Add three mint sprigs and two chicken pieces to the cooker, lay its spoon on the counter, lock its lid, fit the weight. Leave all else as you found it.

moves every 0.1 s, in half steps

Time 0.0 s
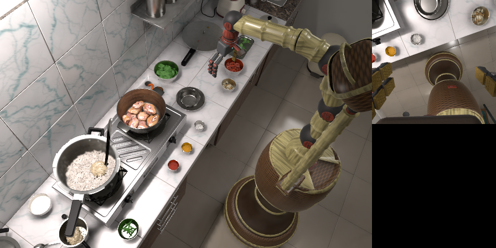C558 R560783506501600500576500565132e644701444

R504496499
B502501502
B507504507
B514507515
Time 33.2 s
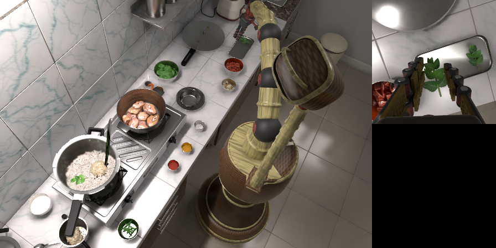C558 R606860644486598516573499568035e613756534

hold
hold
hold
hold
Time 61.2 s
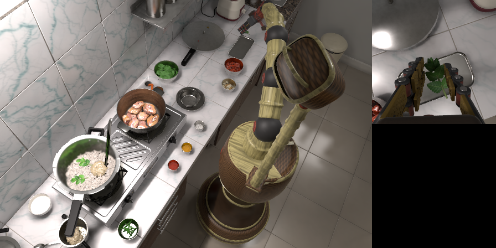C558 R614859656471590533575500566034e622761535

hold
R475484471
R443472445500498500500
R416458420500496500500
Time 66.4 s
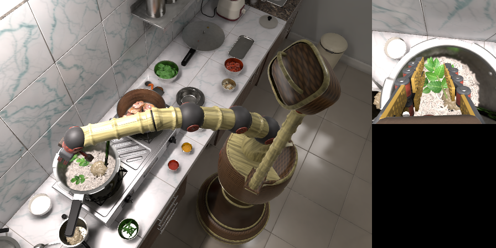C558 R390810400461590518540499592034e521746414

R505496504
hold
hold
hold
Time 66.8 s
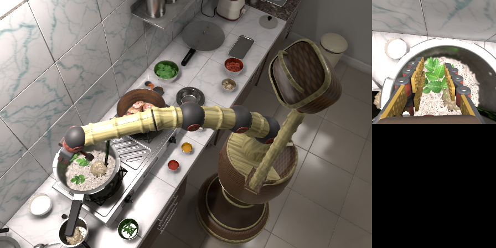C558 R390810400460590517540500592034e520747414

hold
hold
hold
R504534502
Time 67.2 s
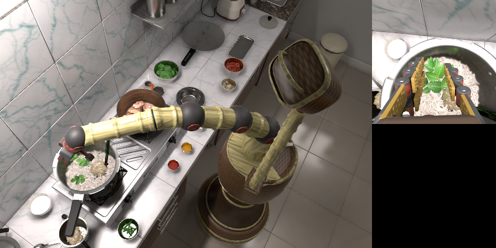C558 R390810400460590517540500592034e521746414

R504572499
R503604498
R503604498
R506600498
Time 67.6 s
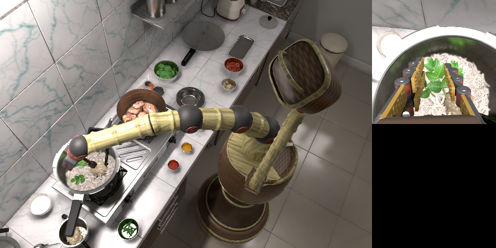C558 R390826400461590518540500592034e519750413

R506586498
R504566499
R506550501498500501514
R504524502
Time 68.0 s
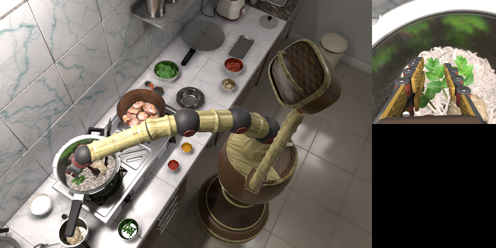C558 R390845399460590517540500592034e517755412

hold
hold
hold
hold
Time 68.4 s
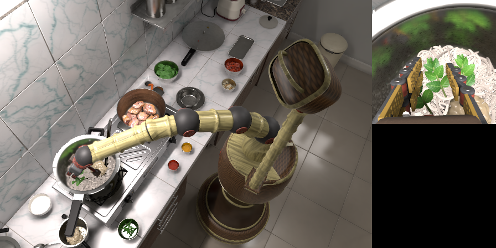C558 R390846400460590517540500592046e517756412

hold
hold
R506490501
R506458501
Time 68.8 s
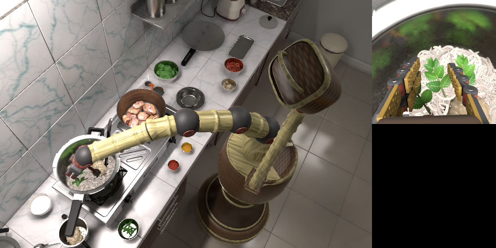C558 R390846400460590517540500592048e517755413

R504420502
R503392500
R507386503502498499516
R508384514
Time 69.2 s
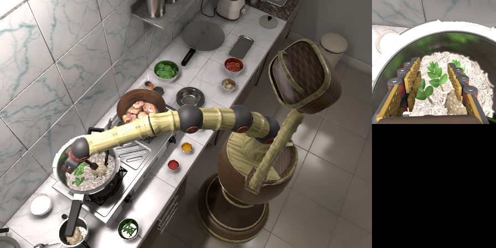C558 R390827400460590517539500592048e520749413

R513392532500496497500
R524412561501486494500
R534434586503474490500
R540448601504470488500
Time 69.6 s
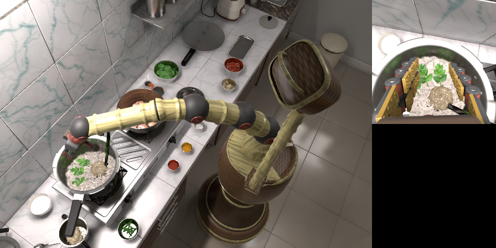C558 R394809411462591514530498595056e525739420

R540456604504470488500
R540460604504472488500
R540462604502472486500
R541462603502472486500
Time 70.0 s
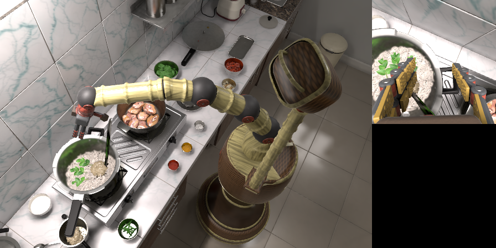C558 R402800433467594508508494600064e531731432

R545466605504470488500
R554476604504468488500
R562486598504466485500
R570500588504466485500
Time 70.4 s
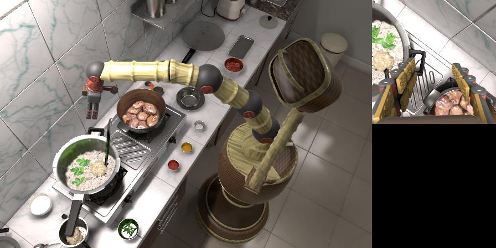C558 R413796454475597503484493598064e536726443

R575516577504464485500
R577530560504464485500
R578540548506464484500
R582552532506464484500
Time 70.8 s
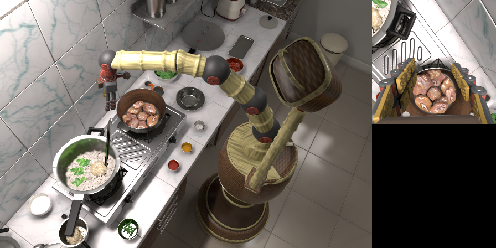C558 R429802467485599500457494590064e543721448

R583564524503464483500
R585572513503466483500
R583574507504468485500
R573566499504474488500
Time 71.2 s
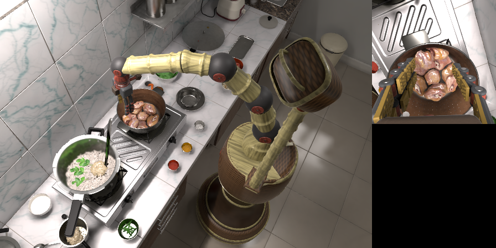C558 R446817470496600499436498576064e548719449

R558554495501480492500
R533530498501488494500
R513508501
hold
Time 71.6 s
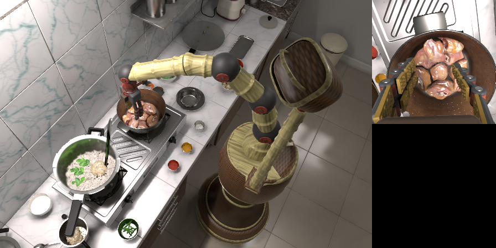C558 R454825469500600500428500569064e550718449

hold
hold
hold
R504496502
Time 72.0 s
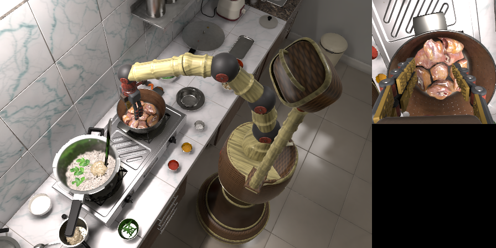C558 R453825469500600500428500570064e550718449

R506496505
hold
hold
hold
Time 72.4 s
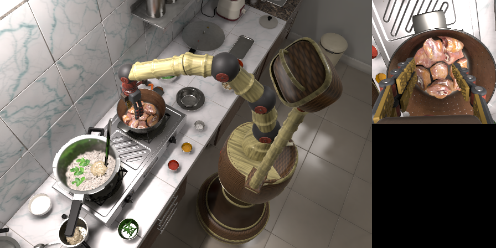C558 R454825470500600500428500570064e550718449

hold
hold
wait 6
R504526502
R502556503
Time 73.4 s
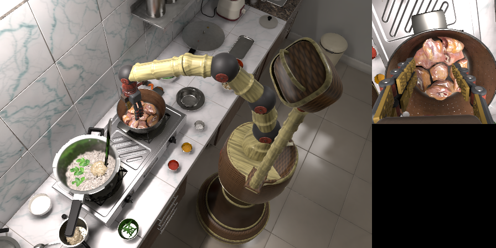C558 R454829470501600500428500570064e550719449

R502578503
R498574501
R503570500
R504558499
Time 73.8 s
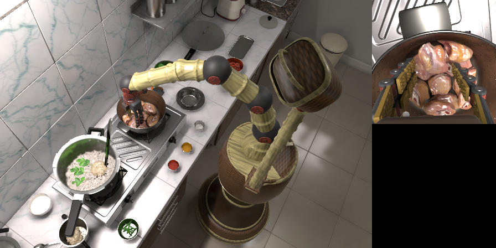C558 R453843470501600500428501570064e544724451

R506544501
R506532501
R503516500
hold
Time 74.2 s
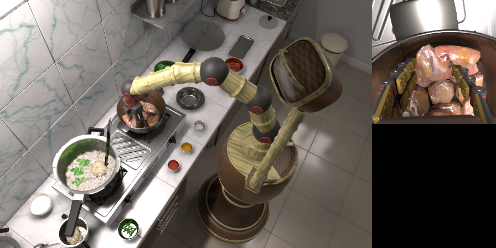C558 R454851470501600500428500570064e542727451

hold
R503496500501500502469
hold
hold
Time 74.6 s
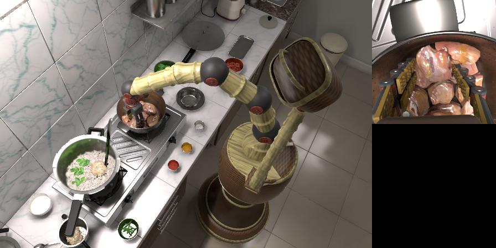C558 R454851470500600501428500570064e542727451

hold
hold
hold
hold
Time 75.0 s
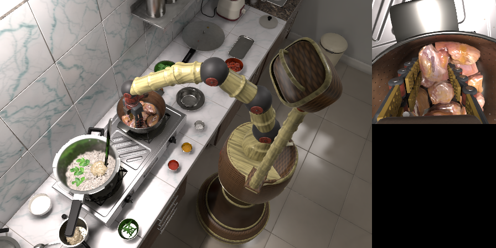C558 R454851470500600501428500570042e542727451

hold
hold
hold
R502494503
R502482503500500500497
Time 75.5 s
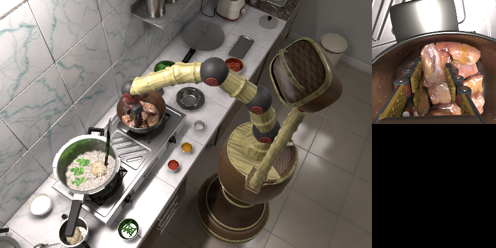C558 R454851470500600501428500570035e542727451

R503466500
R503444500
R504430499
R503418500
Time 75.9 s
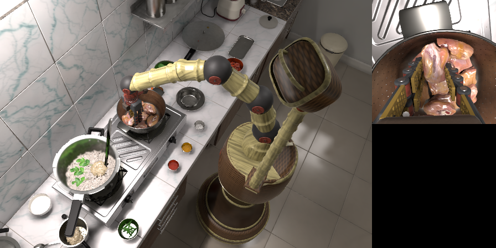C558 R454841470500600501428500570034e545723450

R503416500
R503424500
R503438500
R503464500
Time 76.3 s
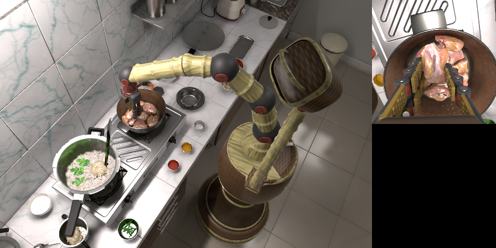C558 R454826470500600501428500570034e550719449

hold
R504498502
hold
hold
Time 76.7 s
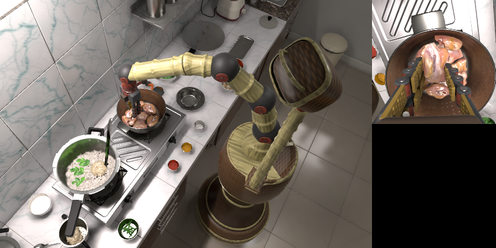C558 R453825470500600501428500570034e550718449

hold
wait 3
R497492500
R477470495500494503500
R452446488499488506500
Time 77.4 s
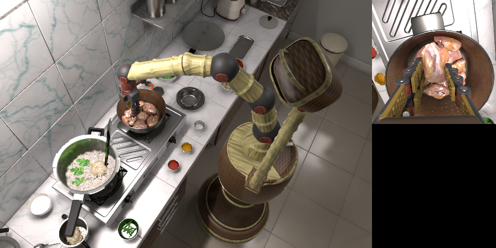C558 R451823470500600500427499569034e549719449

R433430482500484507500
R424426476500482507500
R421428468501482509500
R419432459501480509500
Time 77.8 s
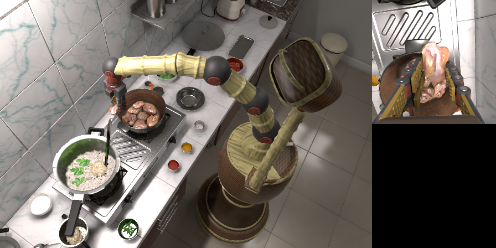C558 R435809465495600501419495559034e542722447

R422438450501478509500
R424446438501476512500
R429458428501476512500
R434468417501476512500
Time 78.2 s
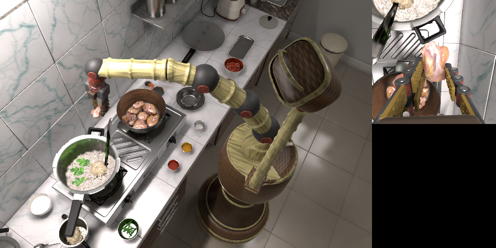C558 R420799454489599500412490546034e531730443

R439482408501476512500
R446494403501476512500
R455506399500478510500
R463514396500480510500
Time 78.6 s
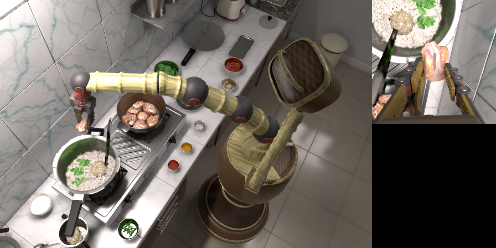C558 R405797432482598499406483529034e523738435

R470524396500480510500
R477530396500480510500
R483534397500482510500
R485536400500484510500
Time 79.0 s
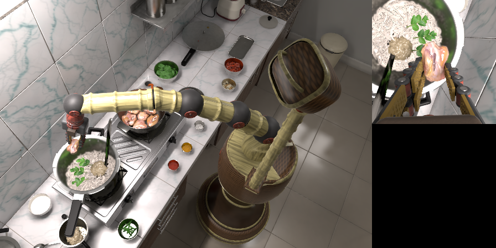C558 R398803410477597497404477515034e519744425

R489534412500484507500
R493526431499488506500
R498512462498494504500
hold
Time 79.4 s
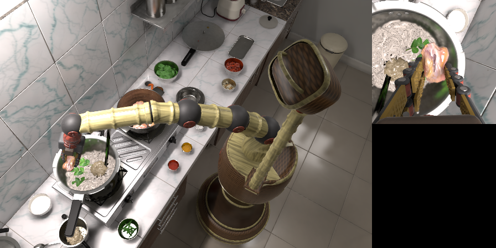C558 R395809395474596495404474507034e518748418

hold
hold
hold
hold
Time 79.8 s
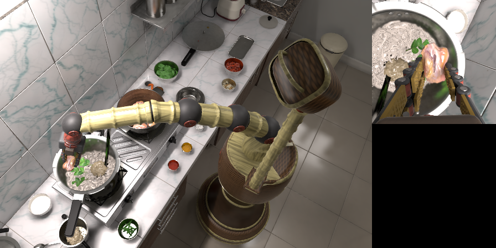C558 R395809395473596495404474507034e518748418

hold
hold
hold
hold
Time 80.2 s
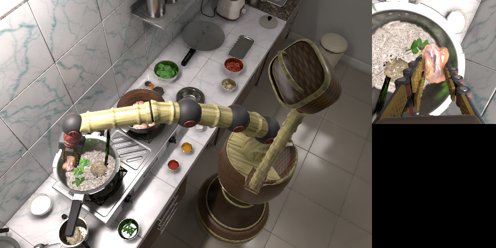C558 R395809395473596495404474507034e518748418

hold
hold
hold
hold
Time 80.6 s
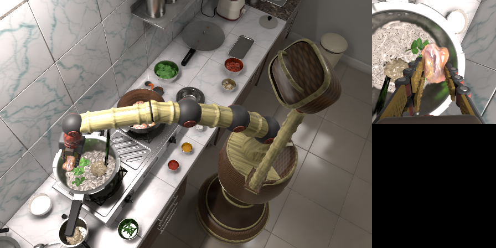C558 R395809395473596495404474507034e518748418

hold
hold
hold
hold
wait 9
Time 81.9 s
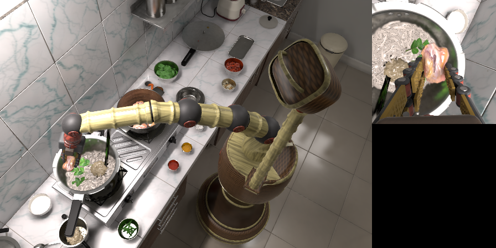C558 R395809395473596495404474507034e518748418

hold
hold
hold
hold
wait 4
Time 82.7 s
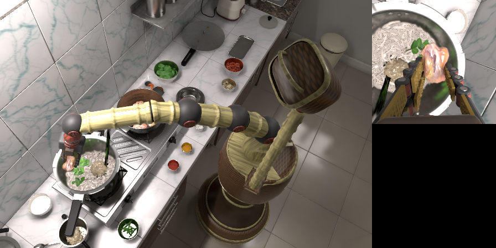C558 R395809395473596495404474507034e518748418

hold
hold
hold
hold
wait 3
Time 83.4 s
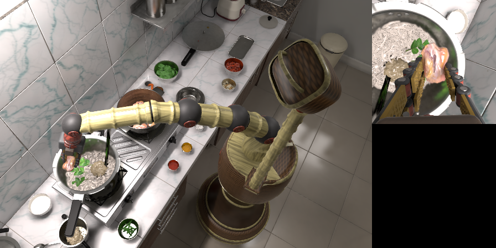C558 R395809395473596495404474507034e518748418

hold
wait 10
R504532502
R504572502
R503602505
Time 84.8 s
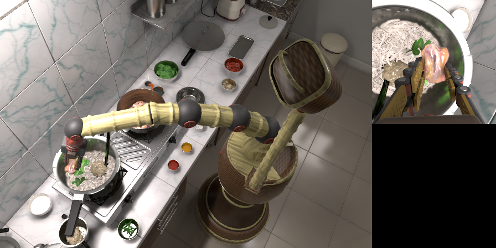C558 R395820395473596495404474507034e518749418

R503602505
R505592504
R505574504
R505554504
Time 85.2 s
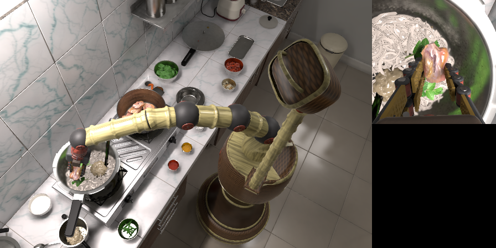C558 R395839396473596495404474507034e516753418

R507542503
R503528500
R503520500500500500508
hold
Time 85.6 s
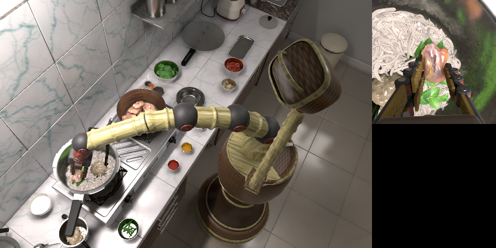C558 R395845396473596495404474507034e515755418

R506500501
hold
R506496501500500500512
hold
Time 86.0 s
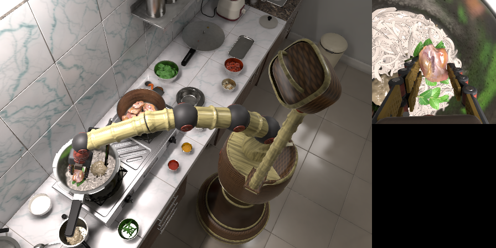C558 R395846396473596495404474507046e515755418

hold
hold
R504492502
R504474502
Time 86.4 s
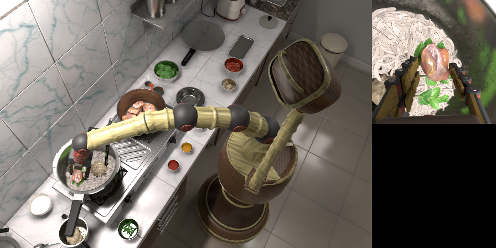C558 R395845396474596495404474507053e515755418

R504452502
R504430502
R506416501
R503398500
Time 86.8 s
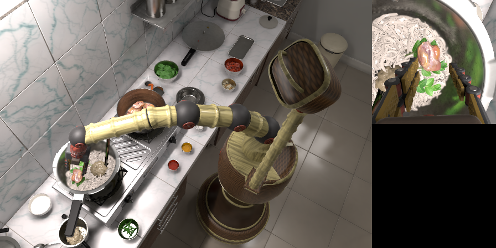C558 R395833396473596495404474507053e517751419

R504392499
R506402501
R506422501
R504454502
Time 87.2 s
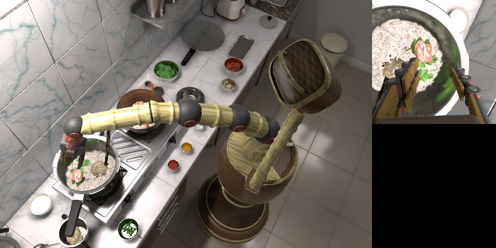C558 R395812396473596495404474507053e518748419

hold
hold
hold
hold
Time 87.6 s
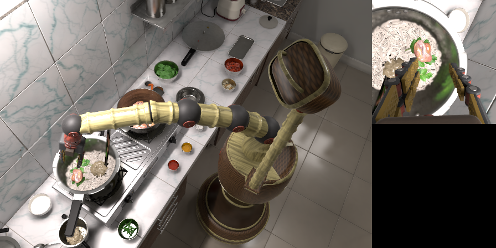C558 R395812396474596495404474507053e518749419

R512490521489516495504
R520486542477534489500
R523482560470544485500
R524484561466548483500
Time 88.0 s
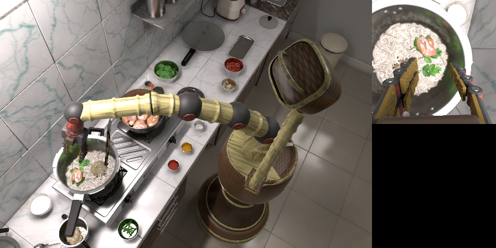C558 R397810403478597487406482529057e518746425

R523482560464552481500
R523484557465552478500
R525482559466552480500
R525480563468552479500
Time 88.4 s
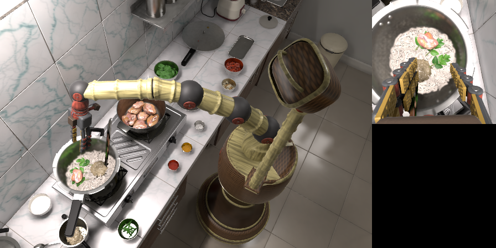C558 R402807416482593468427510568057e520743436

R528478566468552479500
R526480567468552476500
R524480564468552476500
R524484561469552478500
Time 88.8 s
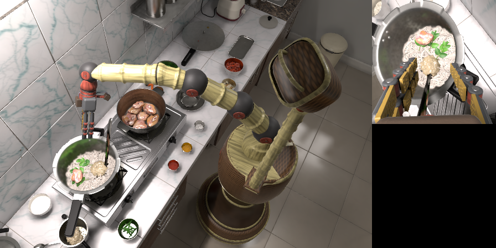C558 R407803430482586453461538584057e524739447

R523486557469552478500
R525488553469552478500
R526490550471552476500
R528494549470552475500
